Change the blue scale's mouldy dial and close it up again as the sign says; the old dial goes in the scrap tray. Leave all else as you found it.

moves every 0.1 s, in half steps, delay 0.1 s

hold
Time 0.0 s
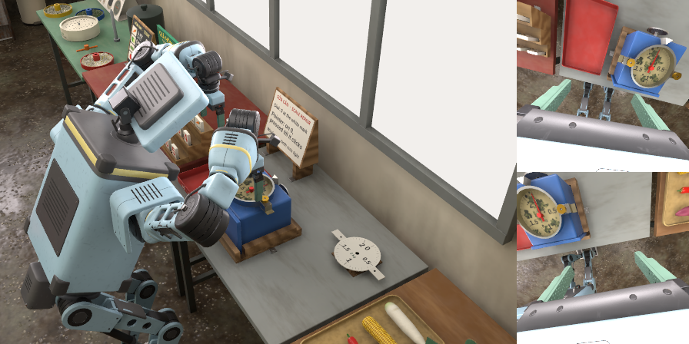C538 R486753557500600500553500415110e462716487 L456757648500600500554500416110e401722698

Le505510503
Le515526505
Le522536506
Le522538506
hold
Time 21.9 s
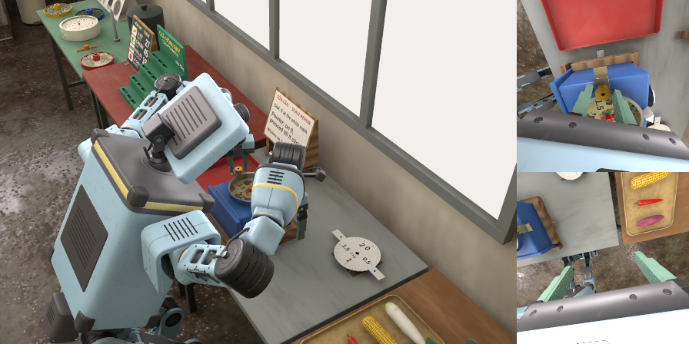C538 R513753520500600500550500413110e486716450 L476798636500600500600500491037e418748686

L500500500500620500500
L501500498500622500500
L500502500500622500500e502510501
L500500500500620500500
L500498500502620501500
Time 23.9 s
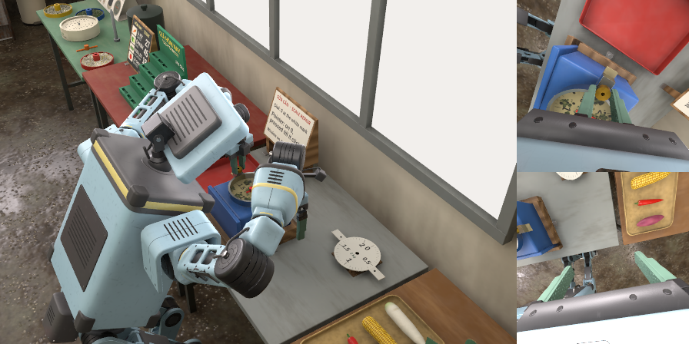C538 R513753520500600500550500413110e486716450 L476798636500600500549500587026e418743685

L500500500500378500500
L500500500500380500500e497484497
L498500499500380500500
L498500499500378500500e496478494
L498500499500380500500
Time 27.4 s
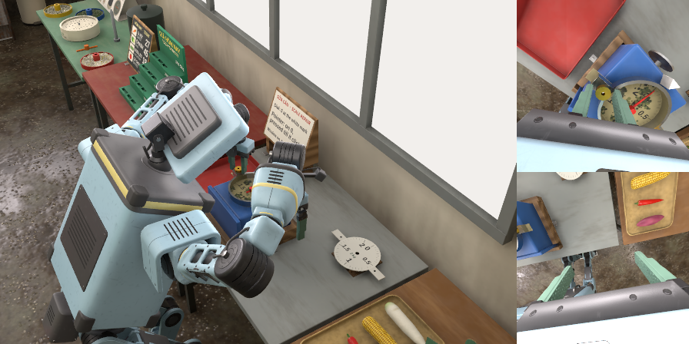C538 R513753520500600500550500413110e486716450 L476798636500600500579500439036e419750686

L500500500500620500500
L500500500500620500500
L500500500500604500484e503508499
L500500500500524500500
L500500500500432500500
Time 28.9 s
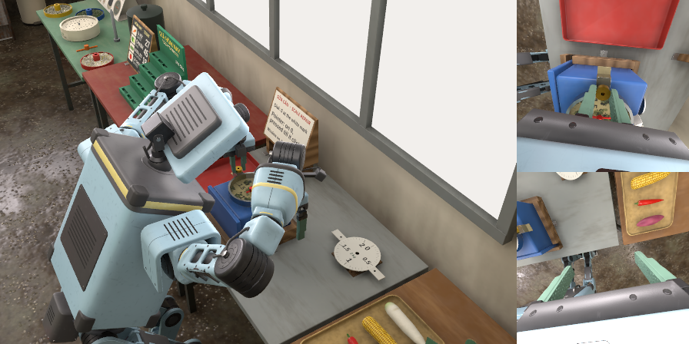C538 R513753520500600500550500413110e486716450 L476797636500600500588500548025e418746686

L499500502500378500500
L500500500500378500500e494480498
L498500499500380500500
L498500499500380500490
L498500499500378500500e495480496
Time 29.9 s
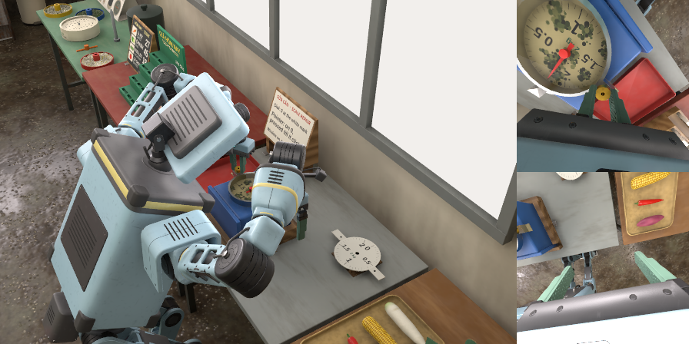C538 R513753520500600500550500413110e486716450 L476797636500600500408500539024e416737684

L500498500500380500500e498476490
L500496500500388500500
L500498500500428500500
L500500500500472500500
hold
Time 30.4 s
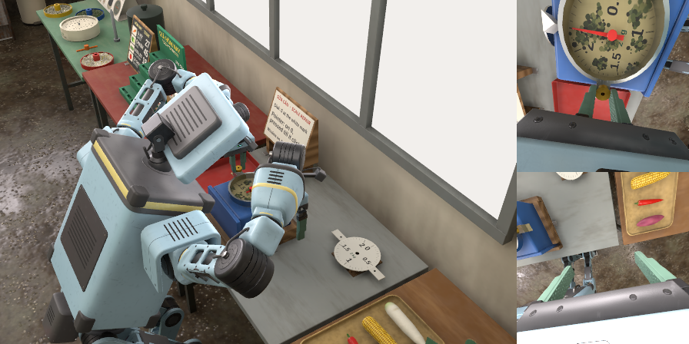C538 R513753520500600500550500413110e486716450 L476797636500600500411500454024e415731682

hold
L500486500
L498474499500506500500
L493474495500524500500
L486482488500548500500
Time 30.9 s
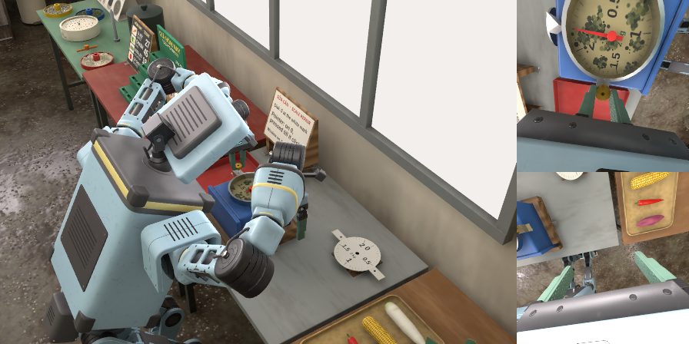C538 R513753520500600500550500413110e486716450 L475793635500600500410500457025e415730682

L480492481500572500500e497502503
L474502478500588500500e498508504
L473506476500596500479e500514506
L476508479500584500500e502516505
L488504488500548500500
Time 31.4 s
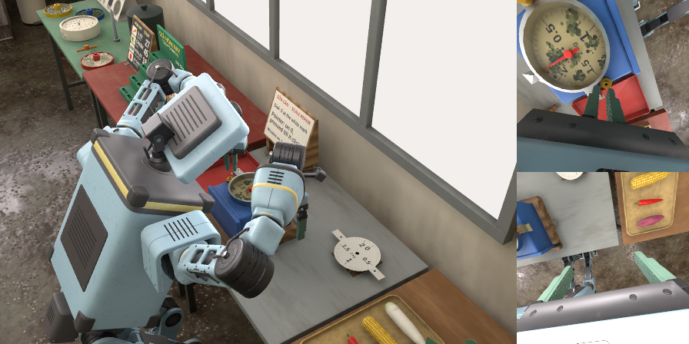C538 R513753520500600500550500413110e486716450 L470793630501600500404501527006e414732683

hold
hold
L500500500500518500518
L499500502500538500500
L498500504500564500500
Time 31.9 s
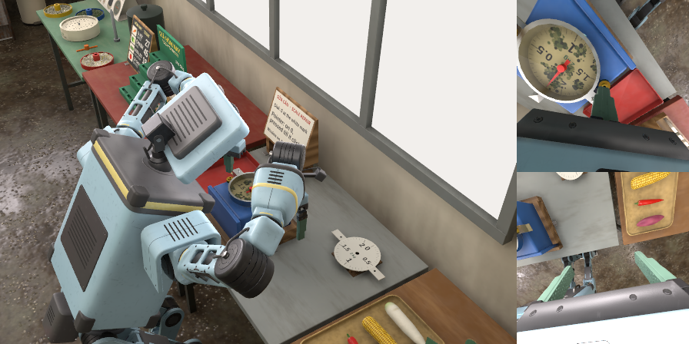C538 R513753520500600500550500413110e486716450 L469793629501600500413501549005e414733683

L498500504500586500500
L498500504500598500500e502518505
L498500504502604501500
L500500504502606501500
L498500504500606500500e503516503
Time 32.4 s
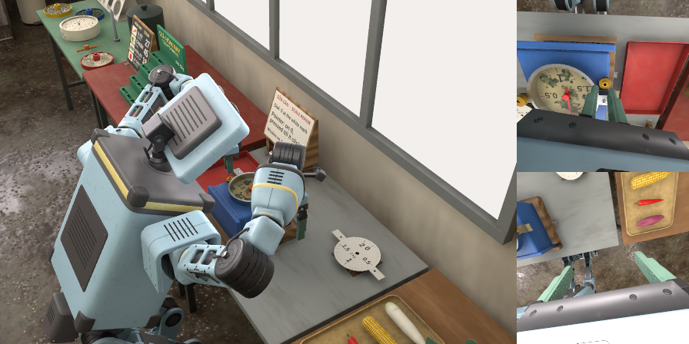C538 R513753520500600500550500413110e486717450 L468793630500600500487500599018e415740685

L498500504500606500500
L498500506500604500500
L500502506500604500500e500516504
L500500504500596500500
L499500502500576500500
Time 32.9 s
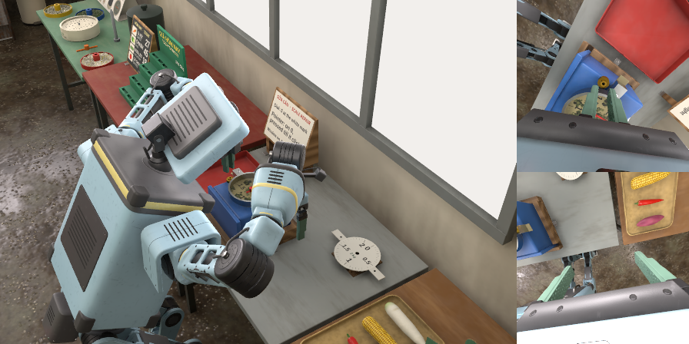C538 R513753520500600500550500413110e486716450 L468793632500600500573500569018e415744687

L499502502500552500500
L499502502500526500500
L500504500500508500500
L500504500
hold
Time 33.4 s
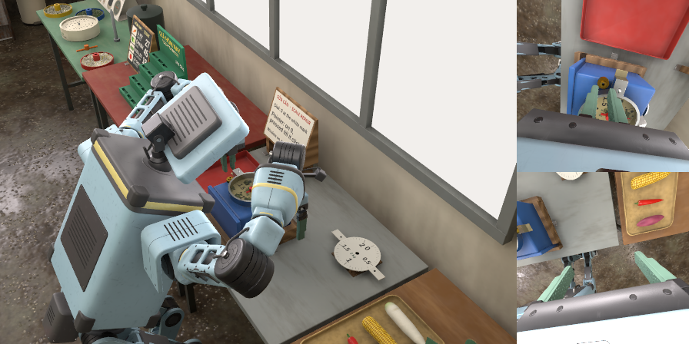C538 R513753520500600500550500413110e486716450 L468794632500600500587500549018e415746687

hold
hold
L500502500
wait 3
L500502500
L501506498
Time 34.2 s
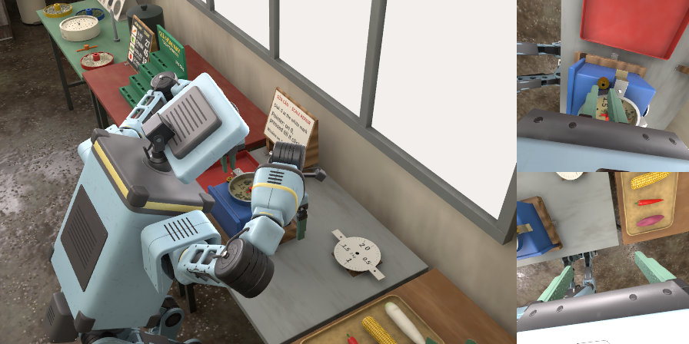C538 R513753520500600500550500413110e486716450 L468794632500600500587500549018e415746687

L501510498
L501512498
L500512500
L500512500
L500512500500498500500
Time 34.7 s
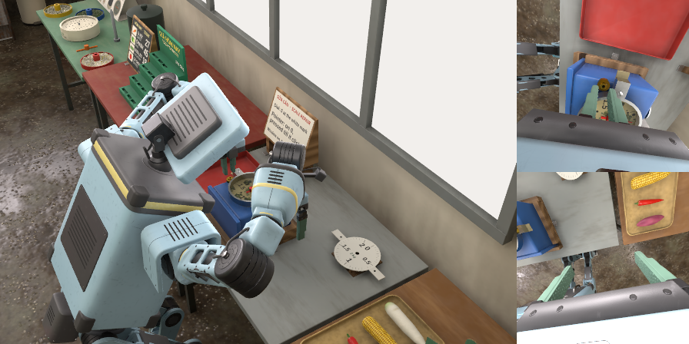C538 R513753520500600500550500413110e486716450 L468797632500600500587500549018e415747687

L501512498
L501510498
L502510501
L501512503
L500512500
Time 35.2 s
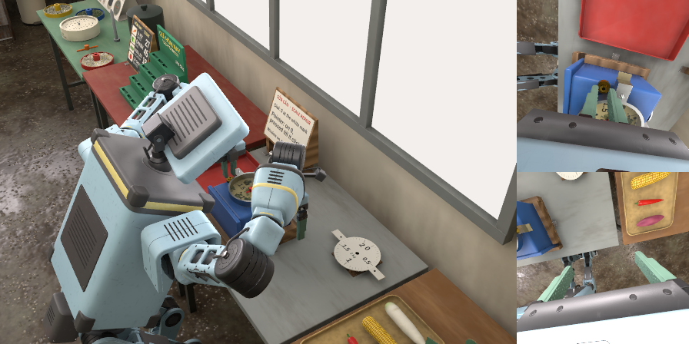C538 R513753520500600500550500413110e486716450 L468800632500600500587500550018e416749688

L498512499
L500512500
L500512500
L500510500
L500506500
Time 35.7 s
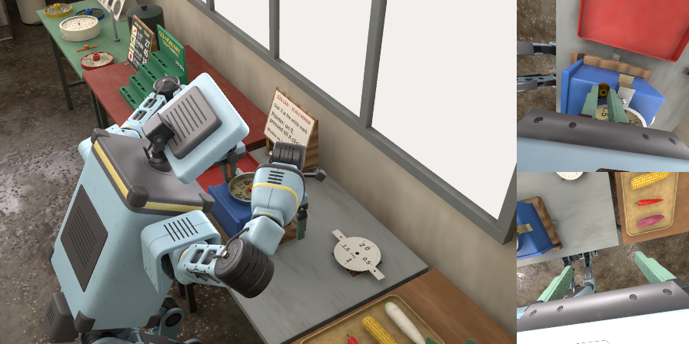C538 R513753520500600500550500413110e486716450 L468803632500600500587500550018e416750688

hold
hold
L500500500500500500482
hold
hold
hold
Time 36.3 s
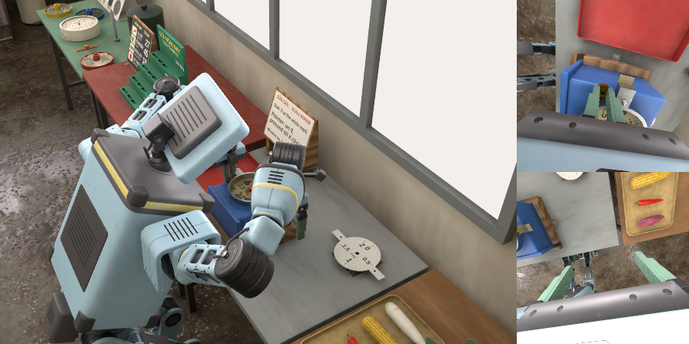C538 R513753520500600500550500413110e486716450 L468803632500600500587500550013e416751688

L500498500
L498490499
L498478499e497480497
L498466499
L497460497
L497460497
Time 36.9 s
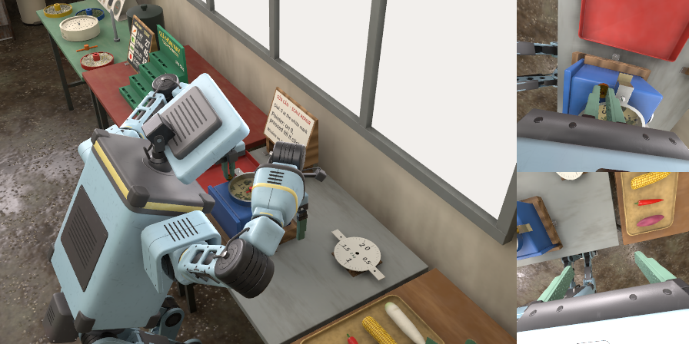C538 R513753520500600500550500413110e486717450 L468799631500600500587500550013e415748688

L498468499
hold
L500498500
L500504500
hold
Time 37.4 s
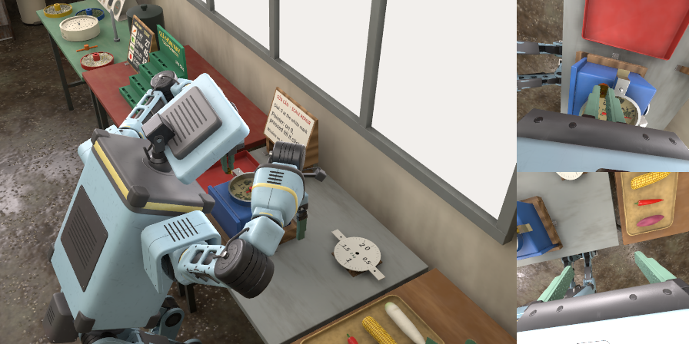C538 R513753520500600500550500413110e486717450 L467793631500600500587500550013e415745687

L500502500
hold
hold
hold
L500478500
L503458497499500497500
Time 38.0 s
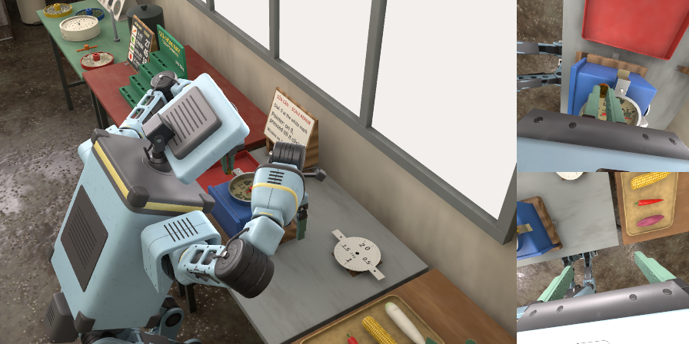C538 R513753520500600500550500413110e486717450 L467792631500600500587500550013e415745687

L515454491481500488500
L524460484461500479500
L531466483447500471500
L534470480444502468500e442544530
L535472478442502467500
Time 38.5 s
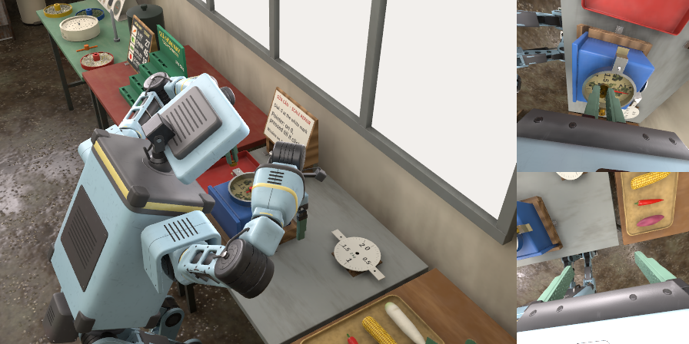C538 R513753520500600500550500413110e486717450 L473782628516594471587500550013e408748690

L536468476442500467500
L537468479442500467500
L536466481442500467500
L534466482442500467500
L533462483442502467500e477564503
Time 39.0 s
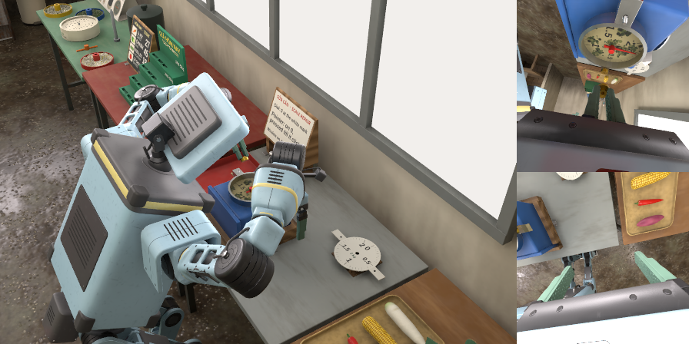C538 R513753520500600500550500413110e486716450 L482774622540558429587500549013e397763695

L532462485440502466500
L531462489443500470500
L525470491453500474500
L518476494465500479500
L510486496479500489500
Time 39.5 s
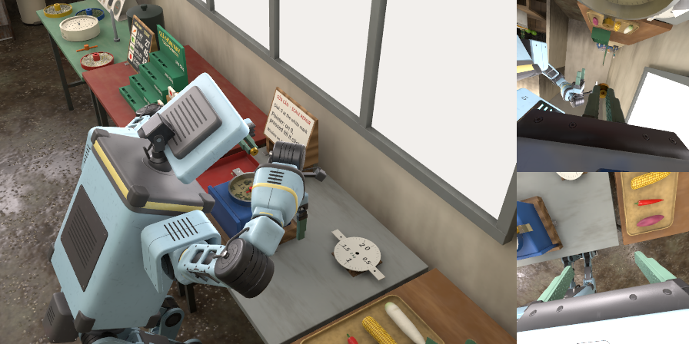C538 R513753520500600500550500413110e486716450 L491764619549504413587500549013e395785693

hold
hold
hold
hold
R505502504501502498500
R511504511504504495500
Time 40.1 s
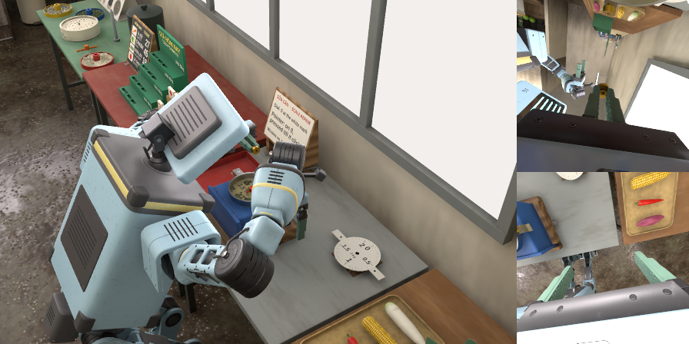C538 R513753520501600501549500413110e486716451 L491763619549500413587500549013e396787692

R520508519505508493500
R528510527508512490500
R535512536512514488500e513502510
R541512543515516485500e517504511
R547514552518518482500e518502514
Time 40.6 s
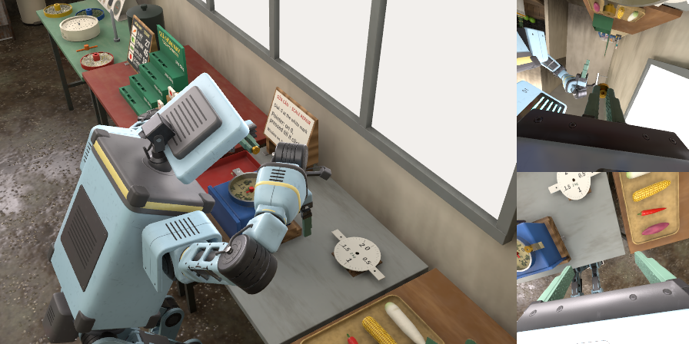C538 R521755528511599509539504408110e489716453 L491764619549500413587500549013e396787693

R555514560521518481500e518498518
R557514567526518480500e522500520
R558512574530518480500e524502521
R558510579532516481500e525504523
R557508587536514481500e527506524
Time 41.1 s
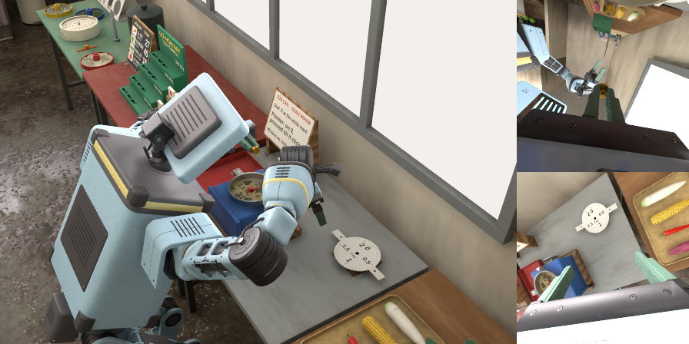C538 R537759547531591528526520405110e495716459 L491764618549500413587500549013e396787692

R552506593540510482500e529508525
R542502598543506485500e530510528
R532500600546502489500e531514528
R520498604549498492500e531516528
R506498604549492497500e533516531
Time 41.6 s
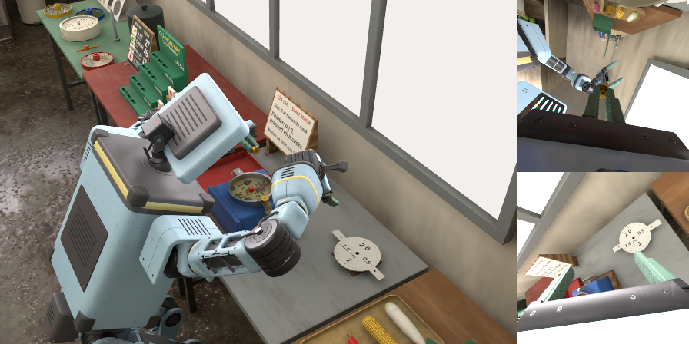C538 R547759570543572554524549416110e501718465 L491763619549500413587500549013e396787693

R490498602547488502500e533520531
R476496598547482507500e533522531
R461498592547476511500e531526530
R448498582544472514500e530526528
R435502573540470519500e530530528
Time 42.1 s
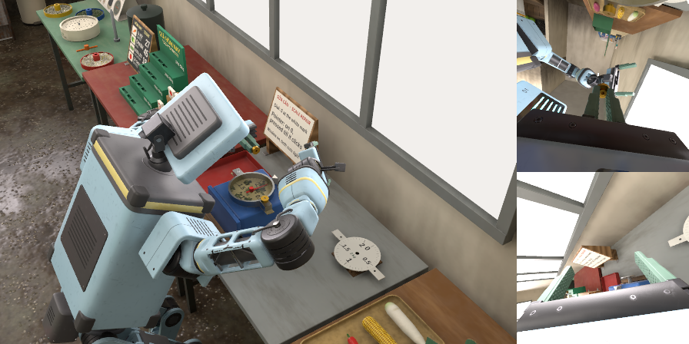C538 R542759596529544585531579448110e510722474 L491764619549500413587500549013e396787693

R424502562535466521500e528530527
R419506548529464523500e525530528
R420504536526464526500e522528524
R418506524521464526500e520528524
R420508516518464525500e519526523
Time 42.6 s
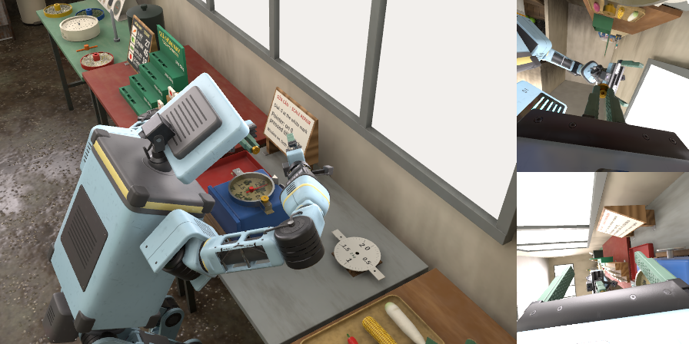C538 R522760610493520598523596482110e517730482 L491764619549500413587500549013e396787693

R423506507514464523500e517526522
R431508499510466522500e514524519
R440508494508470518500e511520515
R448506494506474516500e510518513
R457504493505478513500e508516512
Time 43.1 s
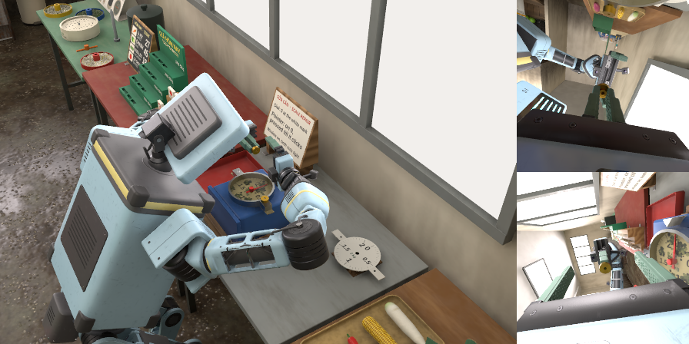C538 R503762611462505592507600497110e521737487 L491764619549500413587500549013e396787692

R466504492504484510500e506512507
R477504493501488507500e504508506
R487502495500492504500
hold
hold
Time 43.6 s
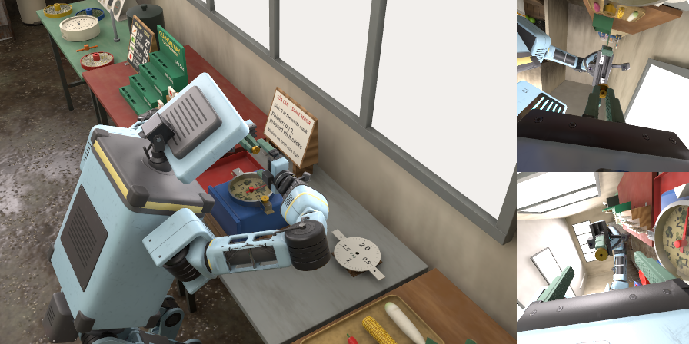C538 R496763609451500587500600500110e523740489 L491763619549500413587500549013e396787692

hold
R496498509506500492460
R492498518510500482460
R491498522511500479460
R489498521512500481460
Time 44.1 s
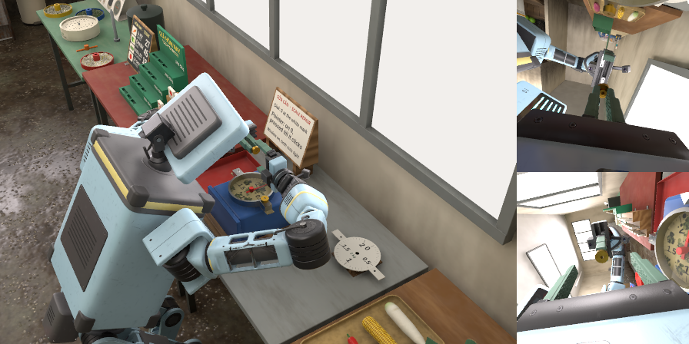C538 R495763612451500587508600504089e523741490 L491764619549500413587500549013e396787692

R490498518507500488460
R491500516502500494469
R491498516
R492500514
R494500508
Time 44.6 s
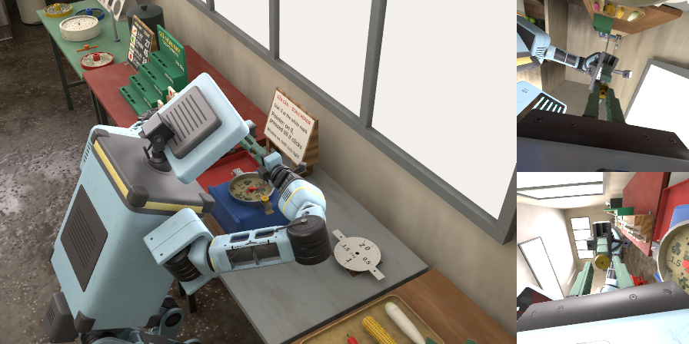C538 R493763617450500587516598509036e524742495 L491764619549500413587500549013e396787692

hold
R500500500
R500500500500500500464
hold
hold
hold
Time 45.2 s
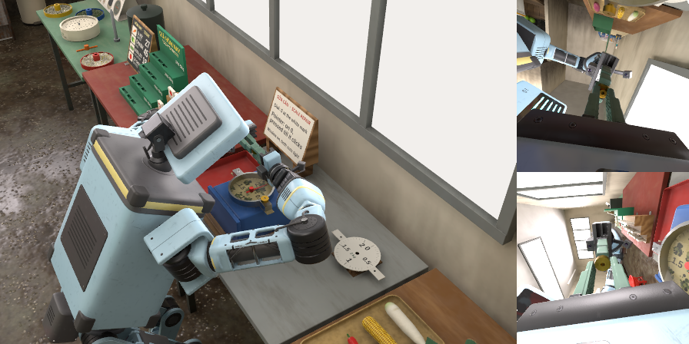C538 R492763618451500587516598509026e524742496 L491763619549500413587500549013e396787692

hold
hold
L500502500500500500517
hold
L500500500
hold
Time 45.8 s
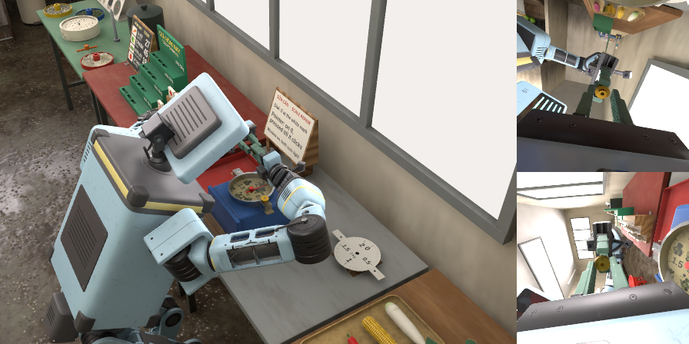C538 R492763618451500587516598509026e524742496 L491764619549500413587500549030e396787692

R506500490 L494500508
R515500474 L486500524
R536498455500508500500 L472504540510506496500
R561494437496520498500 L459512550527520492500
R582494424494532500500e472500395 L452520553544532488500e496466509
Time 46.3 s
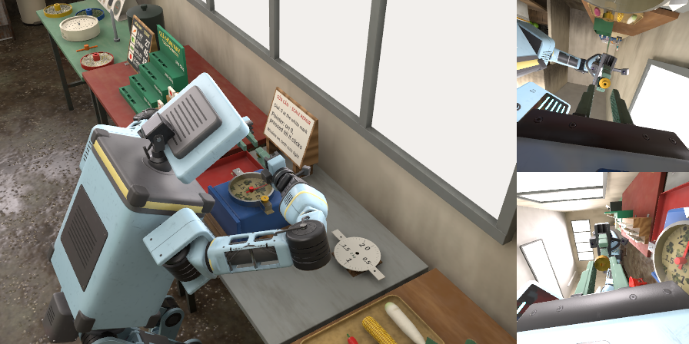C538 R498763611454501589516598508026e523741490 L487764625546504411589496546030e392787693

R597490419492542499500e462502389 L447526554556542485500
R602490417490546498500e453500394 L445530555563546483500
R602490417489546500500e448494407 L446532557566548482500
R605490416489546500500e445494414 L444532561566548482500
R603490415489546500500 L446530562565546484500
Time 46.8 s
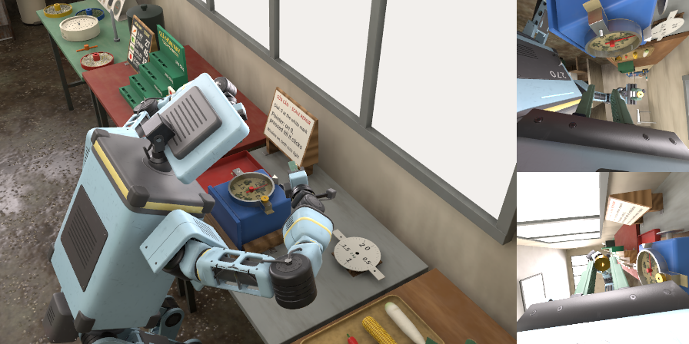C538 R526760586496509599516598492026e510740458 L471772641512552416594468493030e395775695

R603490415489546500500 L449530565566546482500
R600490416490546498500 L450528568566548482500
R587490428490540498500 L452526569565548484500e492456503
R564492446494530500500 L453526571568548483500e467436506
R537496470496518500500 L454522569565546484500e452438506
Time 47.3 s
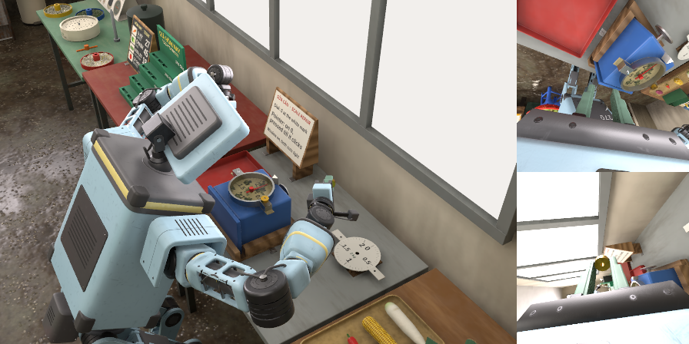C538 R548757566530516594512597480026e499737447 L459779657496588453577473442030e395768696

R517500485 L456520568561544484500e446450504
L465514557551536487500e455468499
L476510542537528489500
L485506524522516494500
R499498502 L495502511510506498500
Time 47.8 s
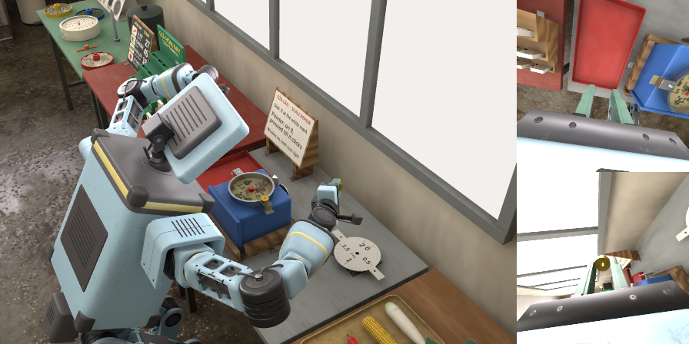C538 R552757563535517592510597478026e497735446 L449783672500600498550498414030e383757696

hold
hold
hold
R506498490503506503500
R515496480507512509500
R524498469511516515500
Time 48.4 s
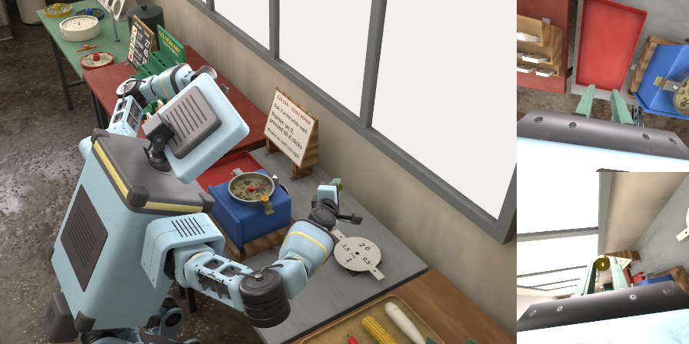C538 R552757563536517592509597478026e496736445 L449783673500600500549500413030e382757696

R530498460513520521500
R531502457516522524500
R528506460518522525500
R524510464517520527500
R522510468517520527500
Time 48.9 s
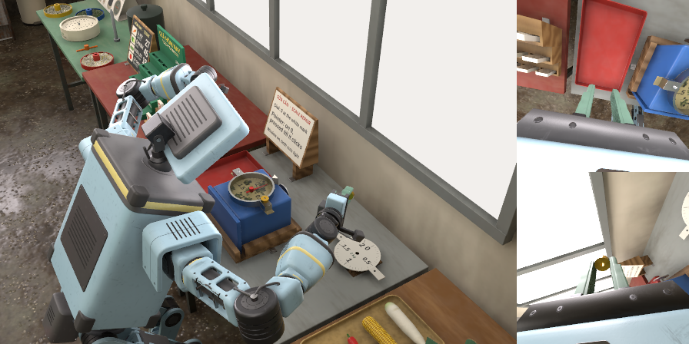C538 R560757552550513585485599494026e493747438 L449783673500600500549500413030e382757696

R519514471517518527500
R517518475517516527500e498560488
R513520479516514528500
R511522483518514529500
R509522489518512529500
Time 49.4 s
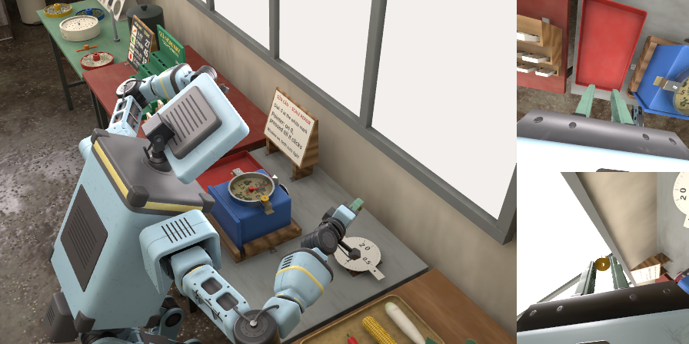C538 R564762546559514580462592511026e492758436 L449783673500600500549500413030e382757696

R507526494517510531500
R504528502517508533500
R500530506515508532500
R496530514515506532500
R494530519515504532500
